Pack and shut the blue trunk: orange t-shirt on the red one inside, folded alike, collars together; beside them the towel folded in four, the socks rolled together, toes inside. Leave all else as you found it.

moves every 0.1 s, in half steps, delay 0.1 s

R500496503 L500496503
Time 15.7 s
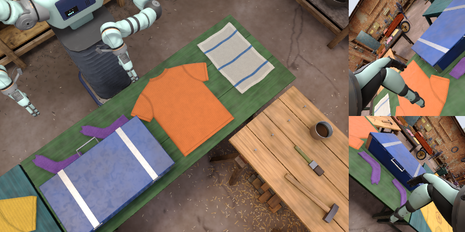C572 R340796358500600500561500420080t513490603i518589604m503590605e303697418 L454778391500600500439500580080t513510603i518411604m503410605e481763465

R500500503 L500502503
R500512503e502516496 L501514504e513494503
R501526502e506528495 L503526503e520492502
R503536503e507538496 L501536502e520504499
R503544503e499546493 L503544500e517512499
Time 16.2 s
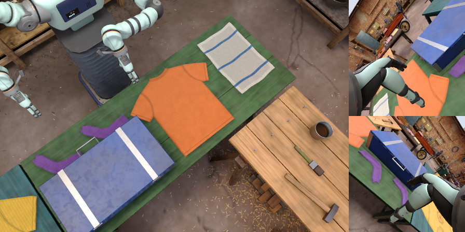C572 R340801357500600500561500421080t513490603i518589604m503590605e303701417 L454783391500600500439500580080t513510603i518411604m503410605e484762465

R501548502501500502500e494550490 L501548502501500502500e517518499
R500540503e498544494 L500540503e515518496
R498536504e502542499 L500536503e513520494
R500536506e503542500 L501536504e513522494
R501536504e503542500 L501536504e513522494
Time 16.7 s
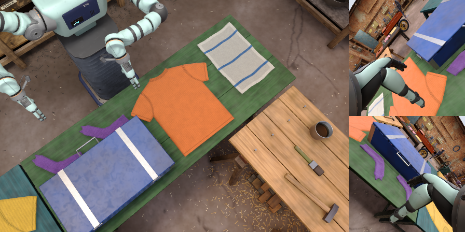C572 R341814357499600501561501420080t513490603i518589604m503590605e302713416 L454796390500600501439499580080t513510603i518411604m503410605e488767465

R501538502e500544497 L500538503e512522493
R501540502e500544497 L500538503e512520493
R501540502501500502500e506544495 L500534503e512520493
R502548499503500503500e513544487 L500534503e512520493
R505558496505500503500e518548475 L501536504e511516491
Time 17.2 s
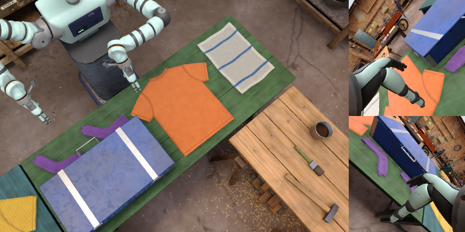C572 R341826357499600502561502421080t513490603i518589604m503590605e302725416 L454808390500600501439499580080t513510603i518411604m503410605e492772463

R505562496505500503500e520550470 L500534506e510512494
R505552496504500505500e520544478 L498528504e508506494
R503534500503500503500e520534493 L498514504e506500495
R500514503e513518497 L500500506499500498500e502488499
Re505506496 L498494507e498486501
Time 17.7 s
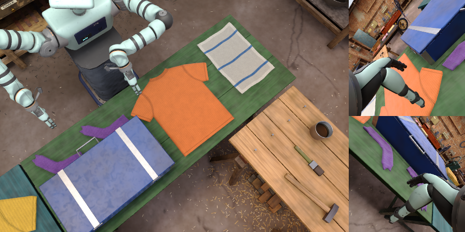C572 R342841356496600506560507421080t513490603i518589604m503590605e307738411 L454816390500600501439499580080t513510603i518411604m503410605e494774461

hold
hold
R501500502
hold
R506500500500498500500
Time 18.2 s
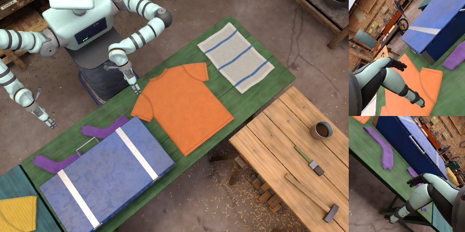C572 R342840356496600506560507421080t513490603i518589604m503590605e307738412 L453815391500600500439500580080t513510603i518411604m503410605e494772462

R518508500499492498500
R537518495493484495500
R559526490488478489500
R582530489483474483500
R602526488478472477500e463586434
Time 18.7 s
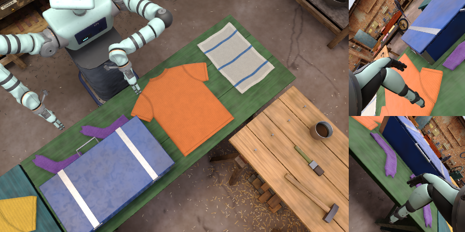C572 R353846353501600499571499429080t513490603i518589604m503590605e304744405 L454815391500600500439500580080t513510603i518411604m503410605e494772461

R615514485473474471500
R620496481466480463500
R613474476461488457500
R598454470460500452500e465646467
R573442465461510454500e470648483
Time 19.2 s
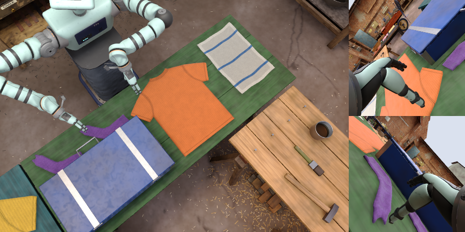C572 R385845346534590473575457450080t513490603i518589604m503590605e293773390 L454815391500600500439500580080t513510603i518411604m503410605e494772462

R539436457464520457500e477640498
R514436454469526460500e488628507
R495446460475528467500e493610514
R483458467481526474500e497588515
R482472479489518483500e499560514
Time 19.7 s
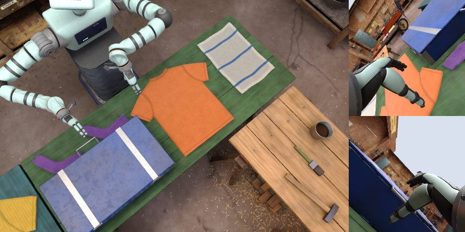C572 R391829333552563442543422455080t513490603i518589604m503590605e288806389 L454815391500600500439500580080t513510603i518411604m503410605e494772462

R489484491494510492500
R496492498
hold
hold
hold
hold
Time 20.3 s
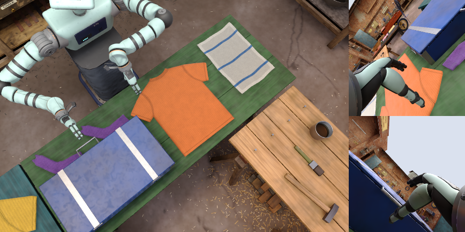C572 R389826330551558436536418455080t513490603i518589604m503590605e288813392 L454815391500600500439500580080t513510603i518411604m503410605e494772462

R501496504
R501494507
hold
R500494503
hold
R500496503
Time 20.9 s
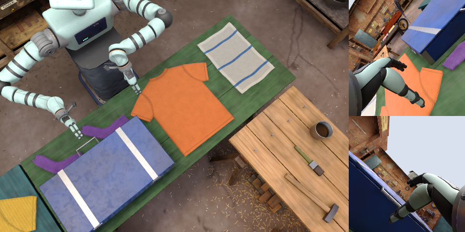C572 R389826331551558436536418455080t513490603i518589604m503590605e288813392 L454815391500600500439500580080t513510603i518411604m503410605e494772462

Rt500503501i500497501m500497500
R503500500t500509501i500491501m500491500
R505502496t500512501i500489501m500488500
R506504495t500512500i500488500m500488500
R508504494t500511500i500489500m500488500
R508504494t500511500i500489500m500488500
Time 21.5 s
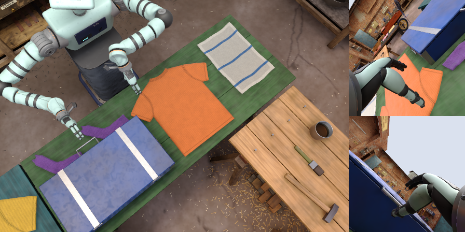C572 R390827330551558436536418455064t513501605i518577606m503578605e289814391 L454815391500600500439500580080t513510603i518411604m503410605e494772462

R509506492t500512500i500489500m500488500
R511506491t500507500i500498500m500499500
R511508491t501519497i500490499m500495499
R509508489t500502500i500497500m500497500
R509508489t500507499i500492499m500495499
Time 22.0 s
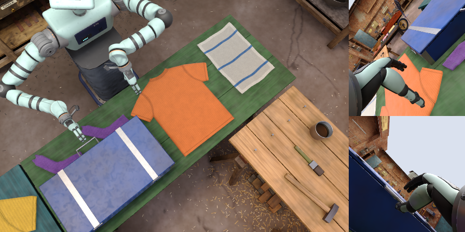C572 R393830326551558436536418455038t513516604i518566606m503567605e292818389 L454815391500600500439500580080t513510603i518411604m503410605e494772462

R511506491t500495501i500501500m500498500
R511508491
R509508489
R509506492
R508504494
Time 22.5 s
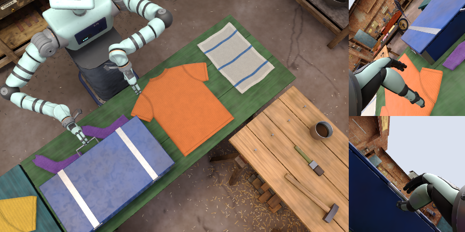C572 R396833323551558436536418455032t513517604i518562605m504563605e295822388 L454815391500600500439500580080t513510603i518411604m503410605e494772462

R508504494
R506502495
R505500496e512504493
Re506500495
R500498503
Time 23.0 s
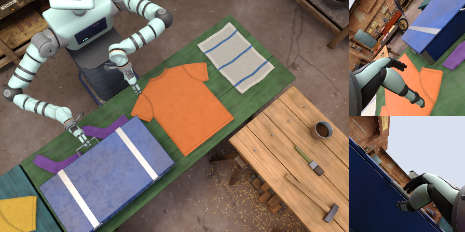C572 R398835320551558436536418455033t513517605i518562605m504563605e298824386 L454815391500600500439500580080t513510603i518411604m503410605e494772462

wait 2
Rt500504500i500497500m500497500
Rt500505500i500495500m500496500
Rt500505500m500496500
Rt500505500i500495500m500496500
Rt500504500i500495500m500496500
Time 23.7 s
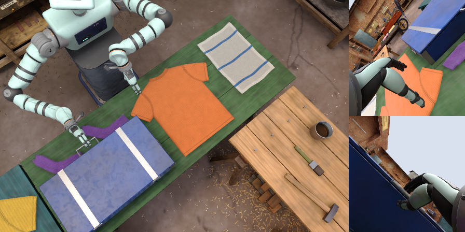C572 R398835320551558436536418455025t513521605i518558605m504559605e298824386 L454815391500600500439500580080t513510603i518411604m503410605e494772462

Rt499504500m500496500
Rt499504500i500495500m500496500
Rt500504500i500495500m500496500
Rt500504500i500495500m500496500
Rt500505500i500495500m500496500
